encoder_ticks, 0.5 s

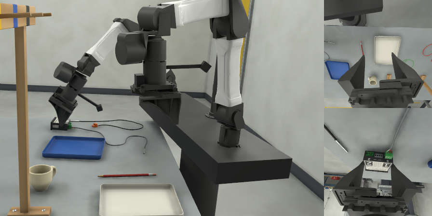R joints 16 41 95 16 106 25, 537 -196 31, 51 -14 -85, 24 97 -2, 75. L joints -18 9 94 81 92 -20, 297 398 223, -8 0 -100, 3 100 0, 75. Camera 599 1205 464, -31 -92 -25, -95 30 8
2228,2517,3128,2224,3256,2333,75,1842,2152,3119,2968,3090,1822,75

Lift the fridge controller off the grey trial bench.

2233,2517,3128,2224,3271,2344,64,1842,2152,3119,2968,3090,1822,75
